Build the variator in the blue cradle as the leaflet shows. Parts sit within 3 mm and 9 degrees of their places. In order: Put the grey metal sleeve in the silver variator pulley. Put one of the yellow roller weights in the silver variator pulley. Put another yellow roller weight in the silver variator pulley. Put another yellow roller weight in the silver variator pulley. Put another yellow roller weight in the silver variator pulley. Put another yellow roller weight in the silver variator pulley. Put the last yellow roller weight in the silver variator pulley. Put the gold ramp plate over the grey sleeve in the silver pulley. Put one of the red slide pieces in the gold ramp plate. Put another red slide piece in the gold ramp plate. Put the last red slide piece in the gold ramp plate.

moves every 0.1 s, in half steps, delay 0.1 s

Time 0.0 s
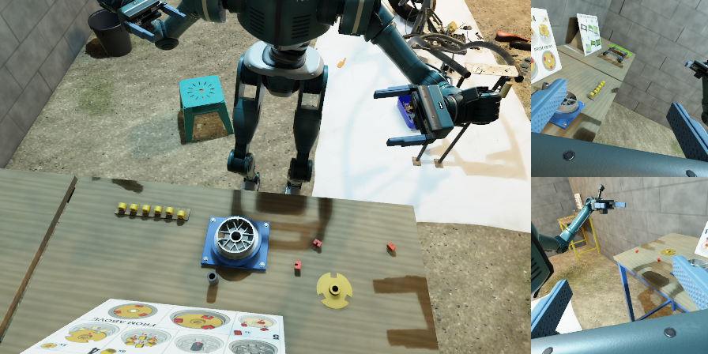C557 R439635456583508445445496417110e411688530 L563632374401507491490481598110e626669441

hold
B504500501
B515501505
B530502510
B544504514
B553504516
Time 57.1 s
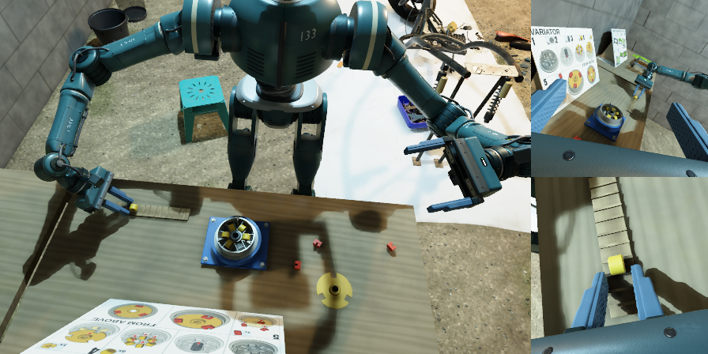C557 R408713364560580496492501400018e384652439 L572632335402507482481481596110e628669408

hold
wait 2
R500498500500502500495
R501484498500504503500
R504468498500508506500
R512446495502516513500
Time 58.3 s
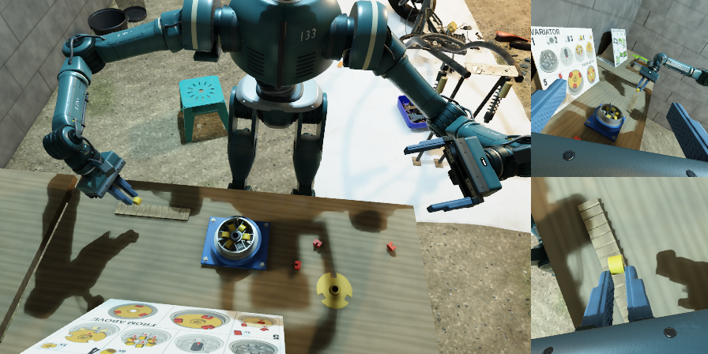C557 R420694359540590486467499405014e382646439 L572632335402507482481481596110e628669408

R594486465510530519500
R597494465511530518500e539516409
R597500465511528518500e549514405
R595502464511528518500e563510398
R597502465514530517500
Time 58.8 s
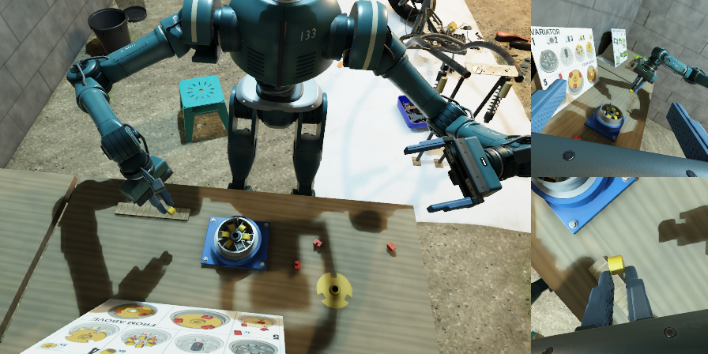C557 R446691349519597487444499417014e394650414 L572632335402507482481481596110e628669408

R597502465515530516500
R595502464515528516500
R595504464515528516500
R594506465517530514500
R591510468518530513500
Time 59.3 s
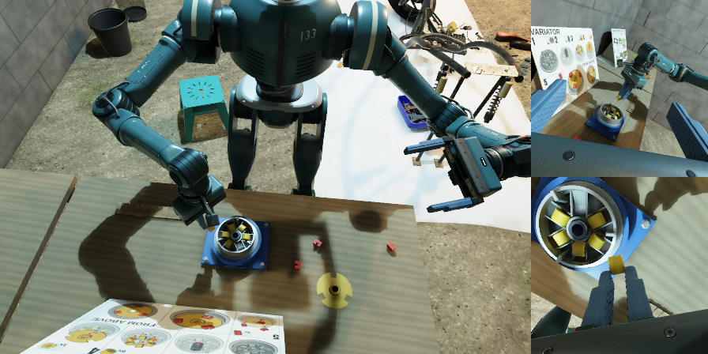C557 R472691339500600499423499436014e422649389 L572632335402507482481481596110e628669408

R569518475516528512500
R544528483515526510500
R522528490512520508500
R507522498510514506500
R500512500506508502500
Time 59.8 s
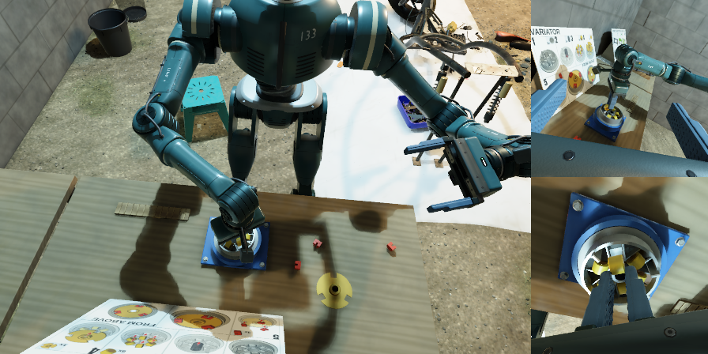C557 R486697334491599514410498456014e441649382 L572632335402507482481481596110e628669408

hold
hold
hold
R500502500
R500506500
R500510500
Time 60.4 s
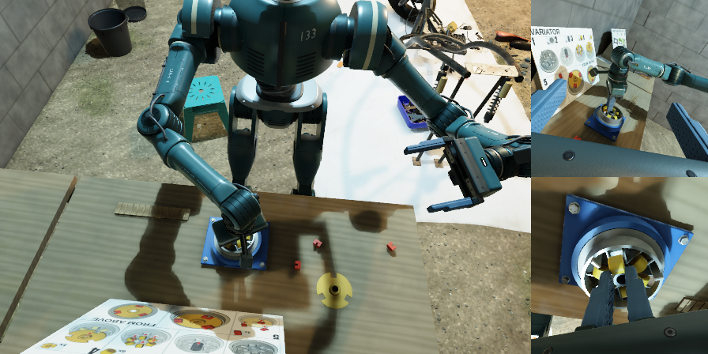C557 R486698334491598516409499458014e441649382 L573632335402507482481481596110e628669408

R500510500
R499510502
R499510502
R498510499
R498508499
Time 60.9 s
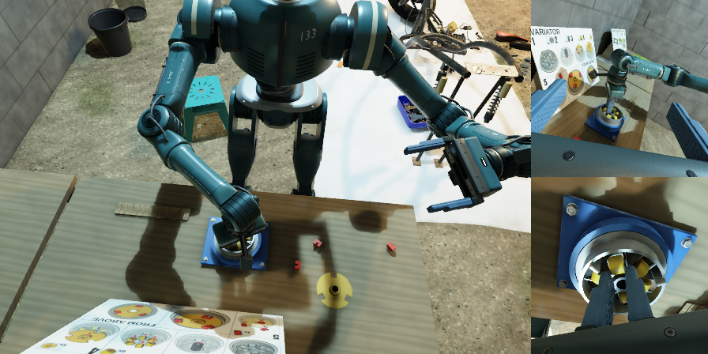C557 R486701334491598516409499458014e441651382 L572632335402507482481481596110e628669408

R500506500
hold
hold
hold
R500500500502500501515
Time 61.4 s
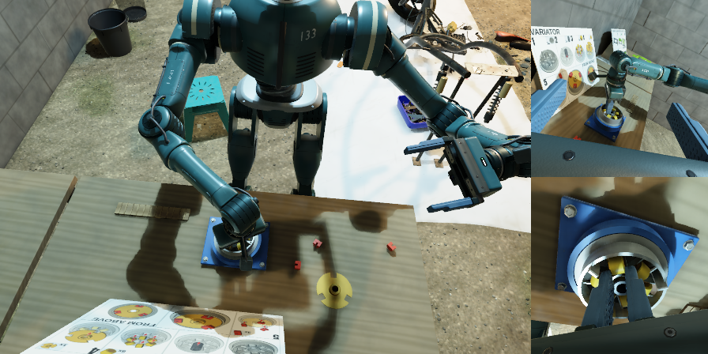C557 R486702334491598516409499458014e441651382 L572632335402507482481481596110e628669408

R500500500502500501504
R501492498498500499500
R504476498497500497500
R521468492490496494500
R548472478479490490500
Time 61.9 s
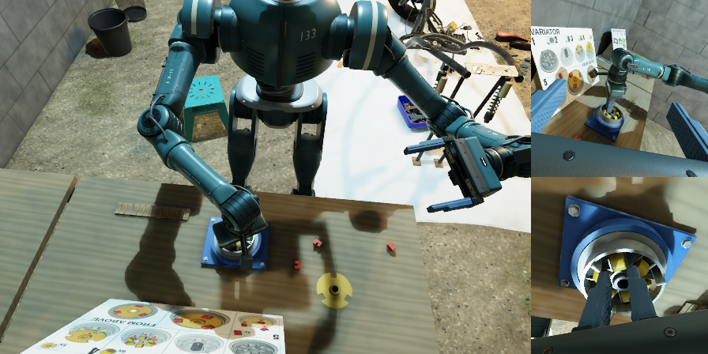C557 R488698333493599513410499457018e441649382 L572632335402507482481481596110e628669408

R571480467472486486500
R587488462470486482500
R591494460470486482500
R591496460470486479500
R591498460470486479500
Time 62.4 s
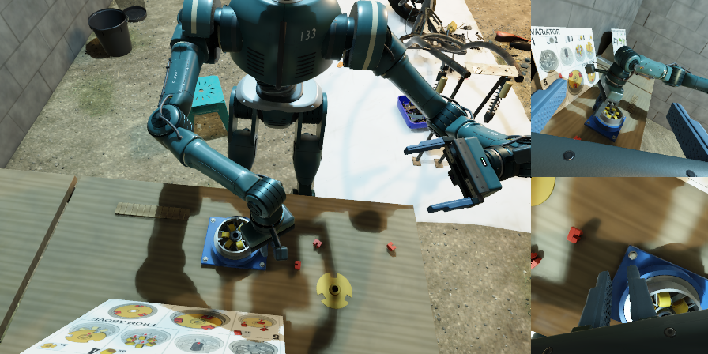C557 R510695323509599486416500445018e449649381 L573632335402507482481481596110e628669408

R591498460470486479500
R590498461472486478500
R590500461472486478500
R587510462471486475500
R583524463473486473500
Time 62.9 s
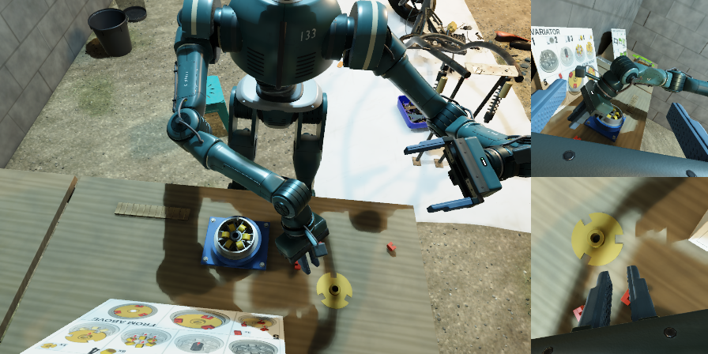C557 R535695312531588464425500434018e460652381 L573632335402507482481481596110e628669408

R566536470474486475500
R543544482474486475500
R519544490476488476500
R505534497482492481500
R500520500489494488500
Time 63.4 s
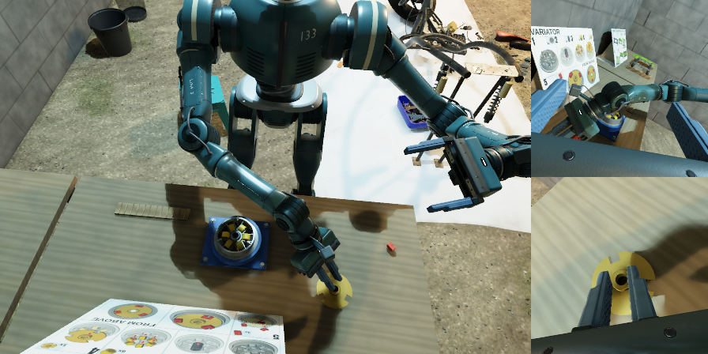C557 R545705308553570452433500426018e460663385 L572632335402507482481481596110e628669408

R500508500
hold
hold
hold
R503504497500500500524
R507508495
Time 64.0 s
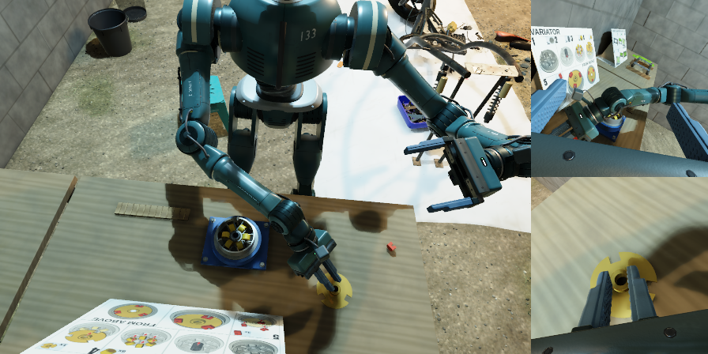C557 R546707307556568452434501425018e460665386 L572632335402507482481481596110e628669408

R511514494498500499500
R511518494
R508522497
R507524498
R501522498
